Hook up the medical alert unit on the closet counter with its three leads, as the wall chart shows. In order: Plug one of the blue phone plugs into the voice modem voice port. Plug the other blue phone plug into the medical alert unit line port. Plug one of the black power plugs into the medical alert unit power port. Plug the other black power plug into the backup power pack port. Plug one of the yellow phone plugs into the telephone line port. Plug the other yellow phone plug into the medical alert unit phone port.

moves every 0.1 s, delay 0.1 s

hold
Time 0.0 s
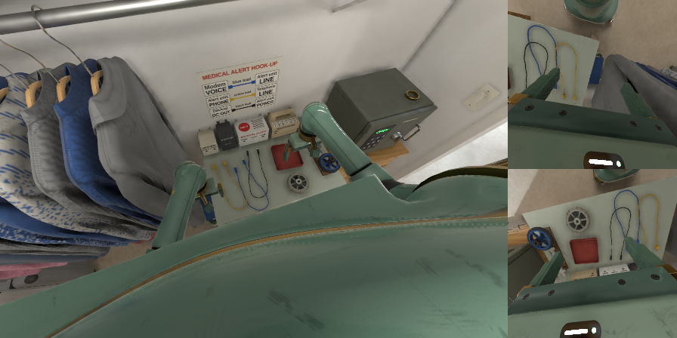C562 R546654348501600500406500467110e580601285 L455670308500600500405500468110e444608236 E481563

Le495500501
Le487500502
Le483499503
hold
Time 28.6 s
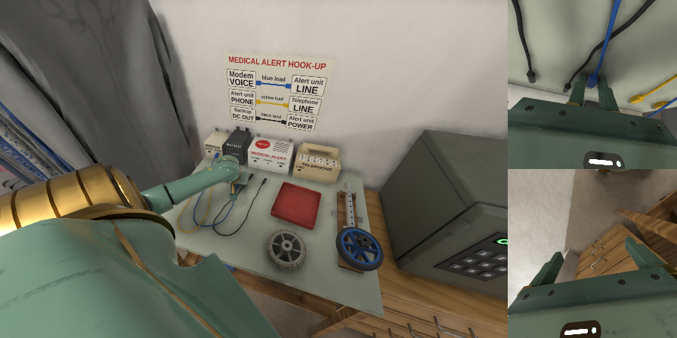C542 R613659227500600499431500573110e585597161 L483649390509586549402500518023e424594316 E547543

hold
L500501500
L500500500500500500477
hold
hold
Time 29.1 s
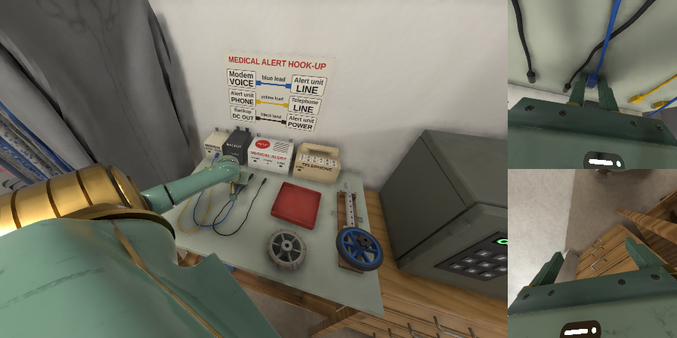C543 R613659227500600499431500573110e585597161 L483649390509586549402500518017e424594316 E547543

hold
L500497500
L502485500
L506471501500501500500
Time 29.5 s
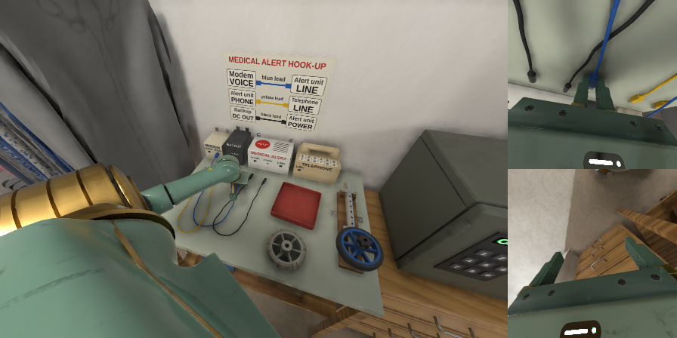C543 R613659227500600499431501573110e585597161 L483648390509587549402500518014e423594316 E547543

L515462499500502500500
L525461496500503500500
L537471494500503500500
L546486491499503500500
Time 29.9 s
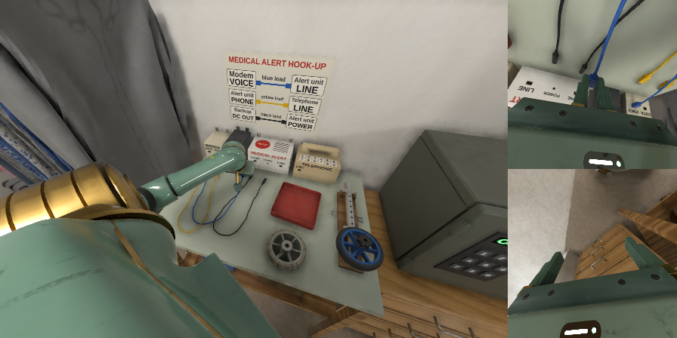C543 R613659227500600499431501573110e585597161 L489635389510586550402500521014e425592320 E547543

L551496489499503500500
L552500490500503499500
L551503495500503499500
L549507503500503500500
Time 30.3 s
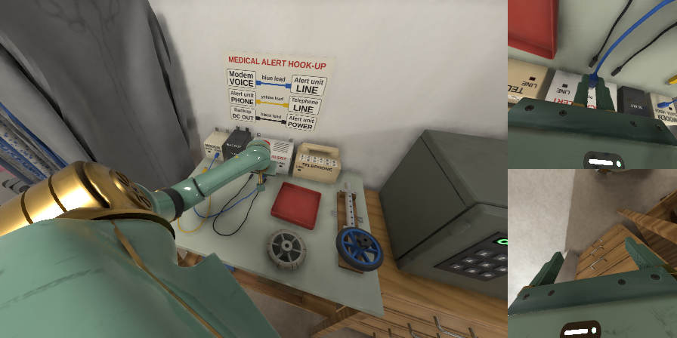C543 R613659227500600499431501573110e585597161 L513632385513587548403500526014e442597323 E547543

L539513516500503500500
L527516526
L515514525501502499500
L507509519
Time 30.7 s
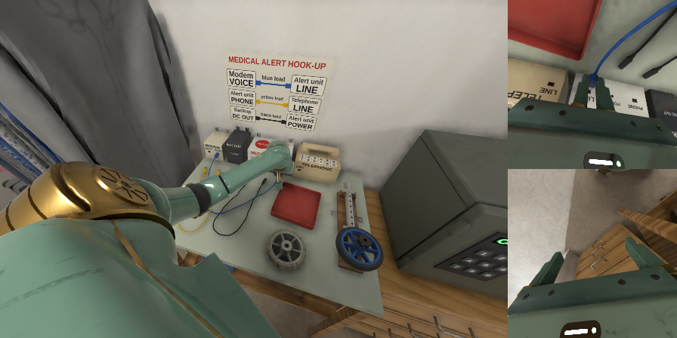C543 R613659227500600499431501573110e585597161 L528637393514587547404500529014e459596327 E547543

L501504510
L499501504
hold
hold
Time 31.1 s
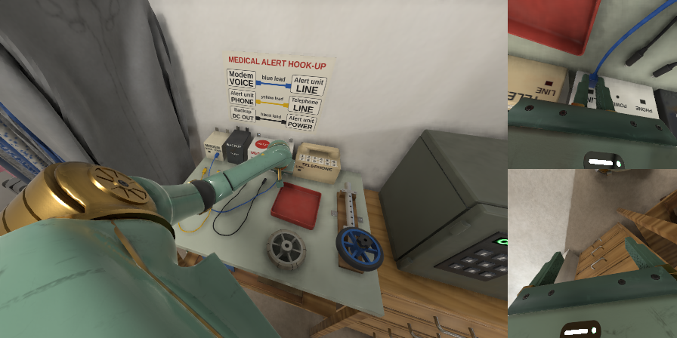C543 R613659227500600499431501573110e585597161 L530639396515586548405500530014e462594328 E547543

hold
L499499502
L499499504
L499498506501501500500
L499498506
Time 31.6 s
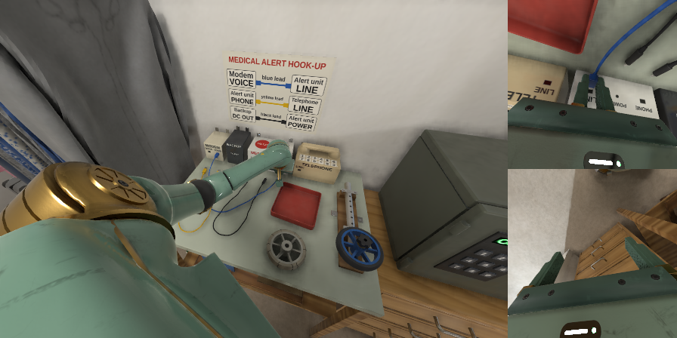C543 R613659227500600499431500573110e585597161 L529639397515587548405500530014e462594329 E547543

L500498505
L501499505
L502499505
L502499505
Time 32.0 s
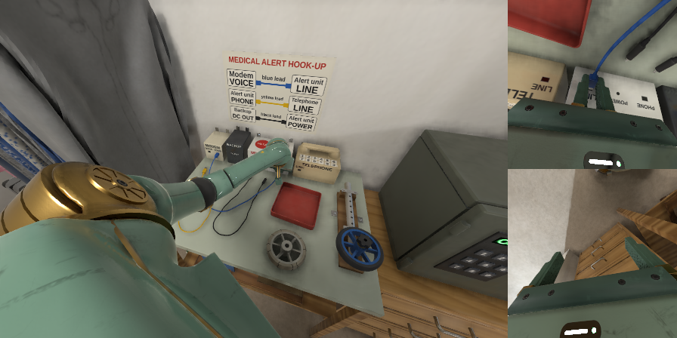C543 R613659227500600499431501573110e585597161 L529638400515586549405500531014e463593330 E547543

L501500506
L501500507
L501500507
L502500508
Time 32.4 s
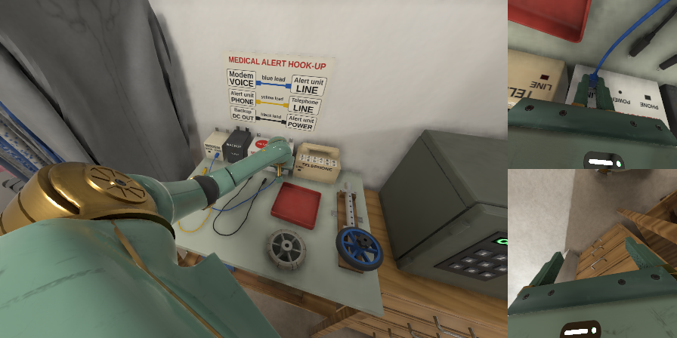C542 R613659227500600499431500573110e585597161 L530638402515586548405500531014e465592331 E547543

L502500510
L503500511
L500501501500500500500
L499501501501500499500
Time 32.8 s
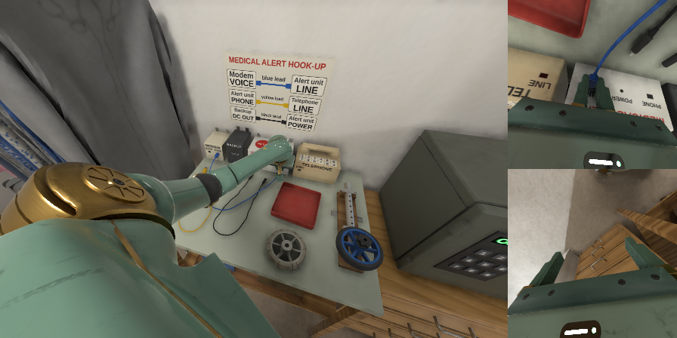C542 R613659227500600500431500573110e585597162 L531638403515587547405500531014e467591332 E547543

hold
hold
hold
hold
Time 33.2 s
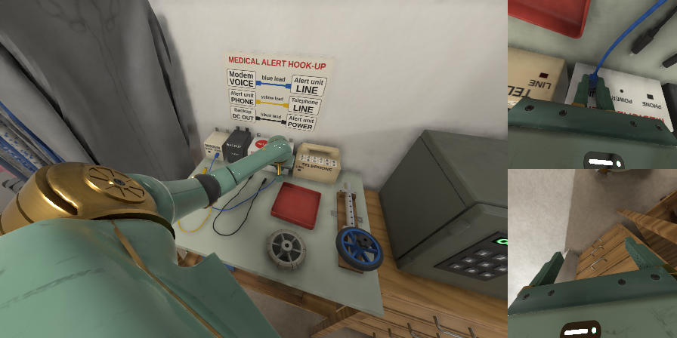C542 R613659227500600499431500573110e585597161 L530638403516586548405500531014e466591331 E547543

L499500500501499500500
L498500499
hold
hold
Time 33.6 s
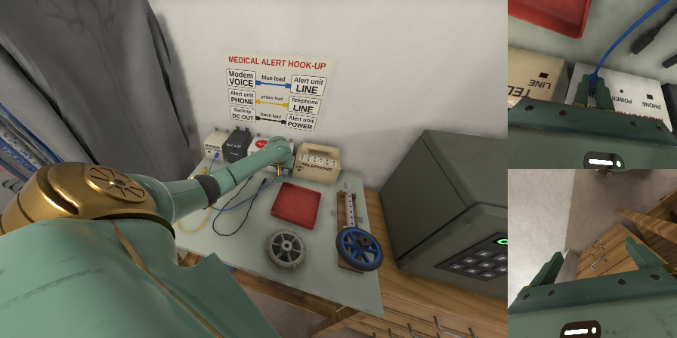C543 R613659227500600499431500573110e585597161 L530638403516586549405500531014e465592330 E547543

L498500498500500500510
hold
hold
L500500500
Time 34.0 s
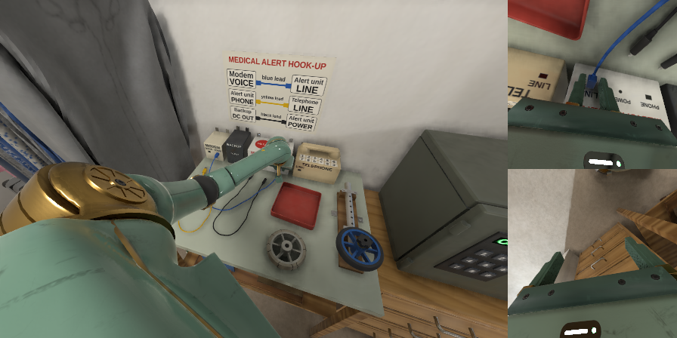C543 R613659227500600499431501573110e585597161 L530638402516586549405500531024e464592330 E547543

L500498499
L498488493500501500500
L492480487500502500503
L480486482500505501500
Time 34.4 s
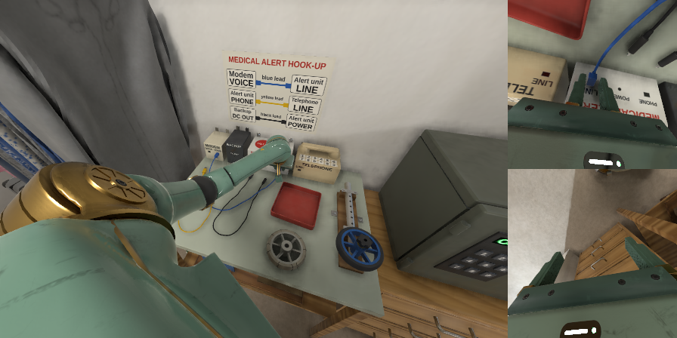C543 R613659227500600499431500573110e585597161 L529635400516586549405500532024e463592330 E547543

L468500480499507501500
L466514485499507501500
L470522492499506500503
L478521496499504500500
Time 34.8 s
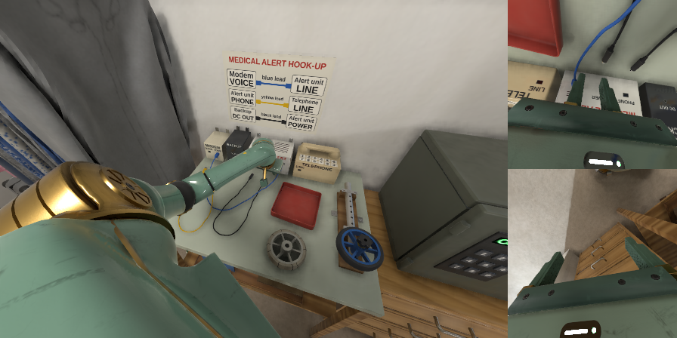C543 R613659227500600499431500573110e585597161 L517637394520586547408499540030e449595327 E547543

L485515497499503500500
L492507498
hold
hold
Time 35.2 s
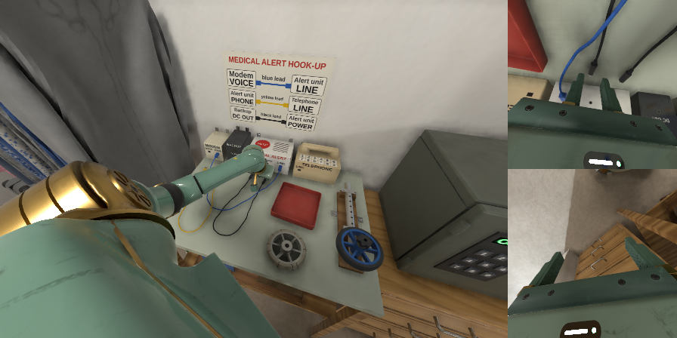C543 R613659227500600499431500573110e585597161 L512642393522587545410500543030e441594326 E547543

hold
hold
L500500500
L501501500
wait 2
L500499499
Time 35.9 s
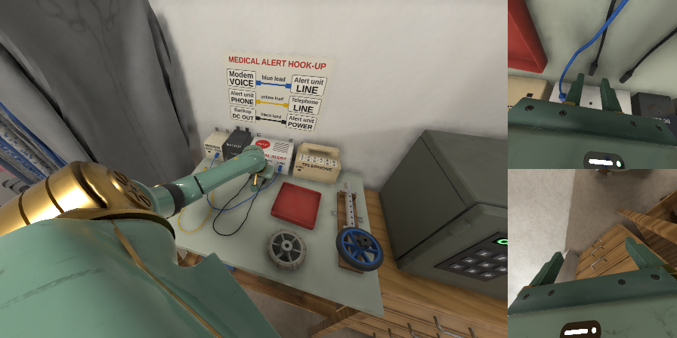C543 R613659227500600499431501573110e585597161 L512643393522587545410500543030e441595326 E547543

hold
L500501500500500500492
L501509500501502500500
L502517500501503500500
L501517500500502500500
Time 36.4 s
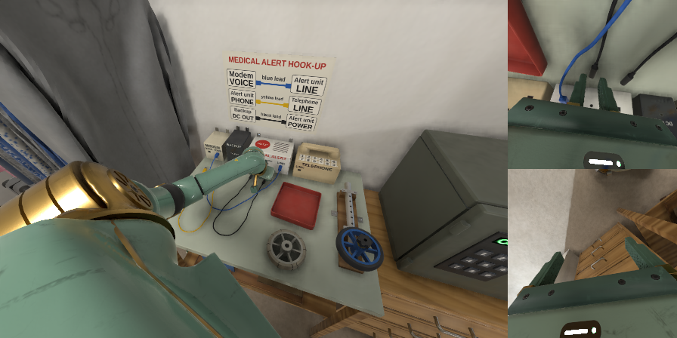C543 R613659227500600499431500573110e585597161 L512645393522586545411500545022e442595325 E547543

L500512500500501500500
L500506500
hold
hold
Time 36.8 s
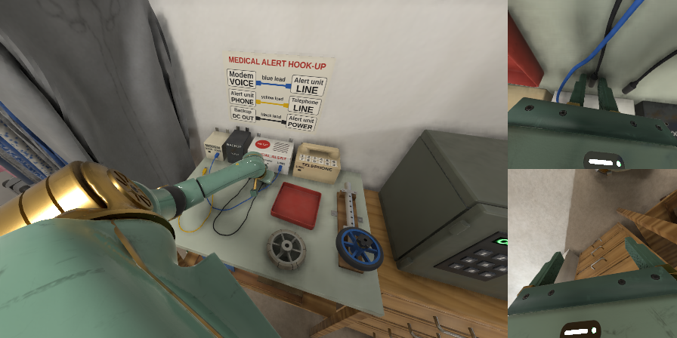C542 R613659227500600499431500573110e585597161 L513649393523586545411500546021e443596325 E547543

L500501500
L500500500
L500499500500500500478
hold
hold
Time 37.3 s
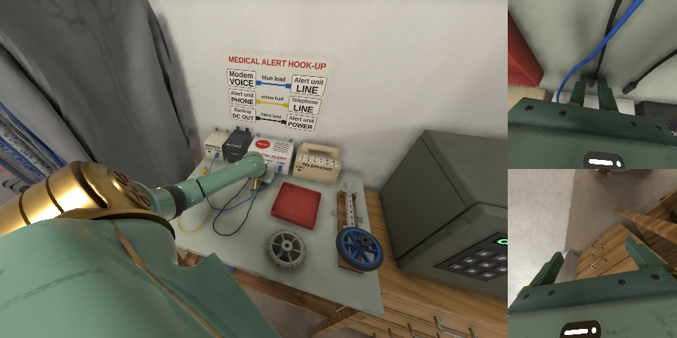C543 R613659227500600499431500573110e585597161 L513649393523586545411500546022e443596325 E547543

hold
L500493501500499500500
L500481503500498500500
L501467504500497500500
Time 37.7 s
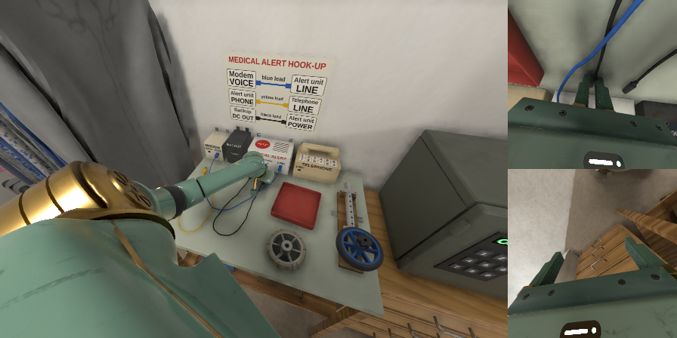C543 R613659227500600499431500573110e585597161 L513648393523586545411500546011e443596325 E547543

L501458505499496500500
L499465499499494500500
L497484490499491500500
L498503495500491500500
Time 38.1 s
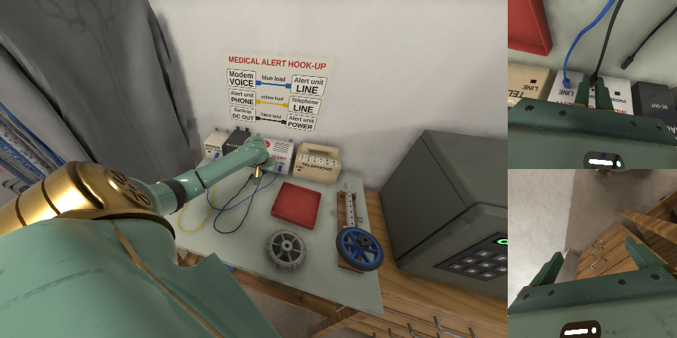C543 R613659227500600499431501573110e585597161 L513634394520587546408500540011e443593328 E547543

L504513513500494500500
L507514523500496500500
L506510521
L504506513500499500500
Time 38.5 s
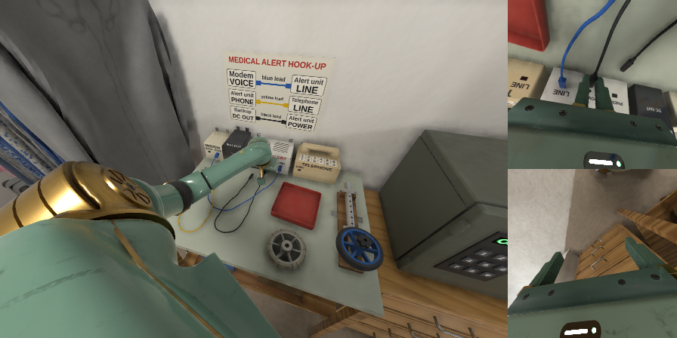C543 R613659227500600499431501573110e585597161 L514637398515587547405500531011e448594328 E547543

hold
hold
hold
L499500502
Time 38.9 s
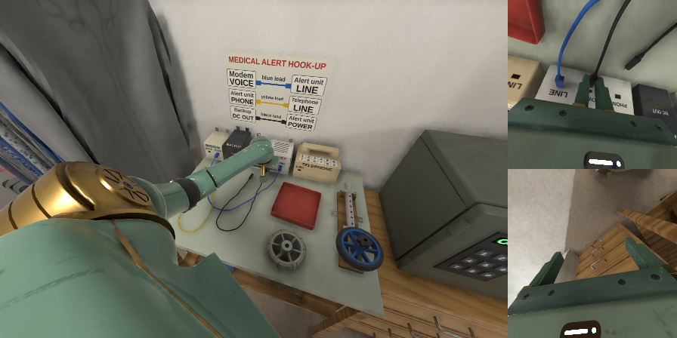C543 R613659227500600499431501573110e585597161 L515639401515587547405500530011e451593329 E547543

L499499504501500500500
L499499505
L499499506502501500500
L499499506
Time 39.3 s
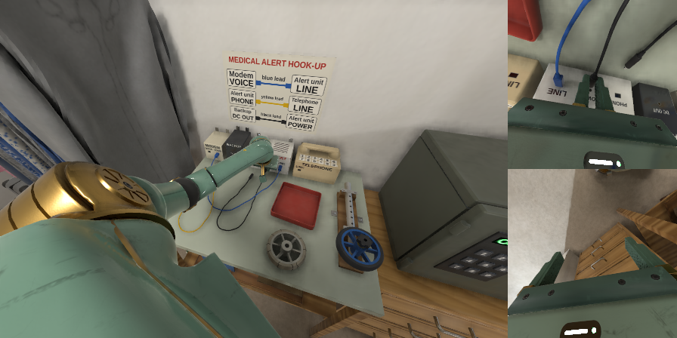C543 R613659227500600499431501573110e585597161 L515639402515587548405500530011e451593329 E547543

L500499505
L501499505
L502499505
L502499505
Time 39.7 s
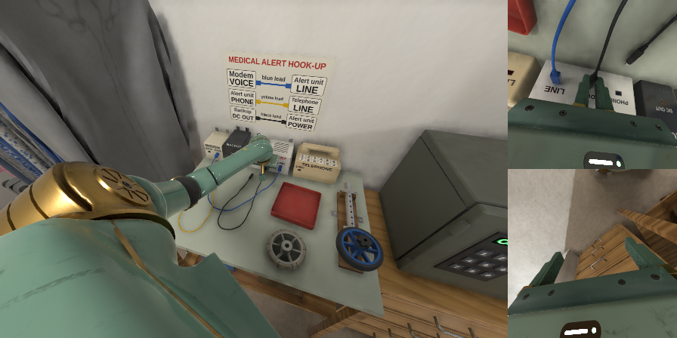C543 R613659227500600499431501573110e585597161 L515639405515586549405499531011e452592330 E547543

L502499506
L502499507
L502499508
L502499509
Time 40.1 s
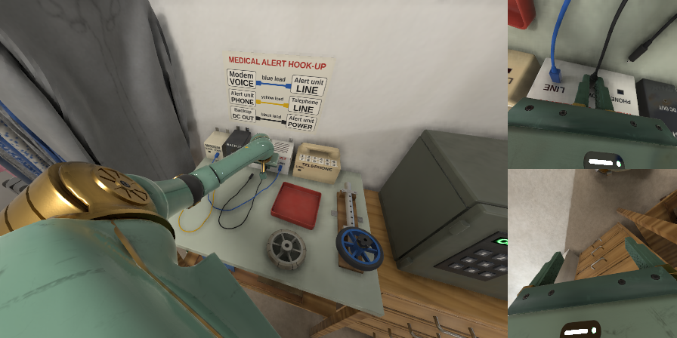C542 R613659227500600499431500573110e585597161 L515639407515586548405499531011e454592331 E547543

L503499510
L503499511
L500500501501500500500
hold
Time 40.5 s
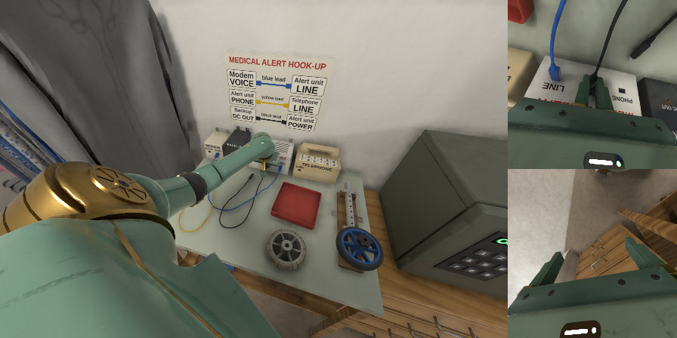C542 R613659227500600500431500573110e585597162 L516638409514587547405499531011e456591333 E547543

L500500501501500499500
hold
hold
hold
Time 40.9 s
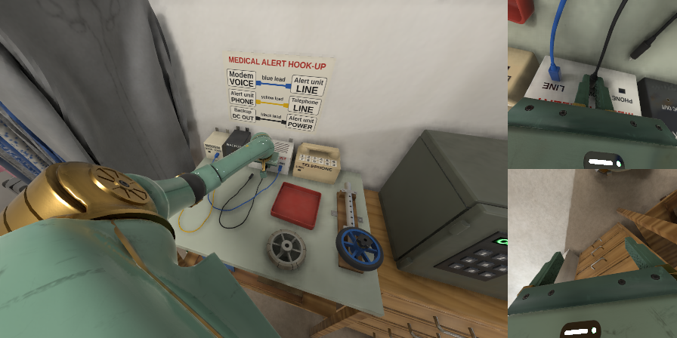C542 R613659227500600499431500573110e585597161 L516638408515587548405499531011e455591332 E547543

L500500500501500499500
L499500499
L499499499501500500500
hold
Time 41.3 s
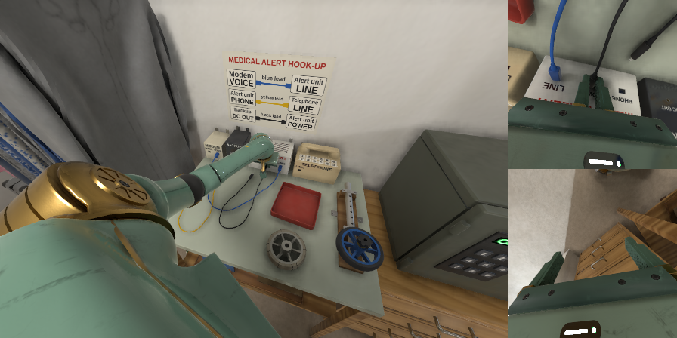C543 R613659227500600499431500573110e585597161 L516638408516586549405500531011e454591331 E547543

hold
L500499499500500500513
hold
hold
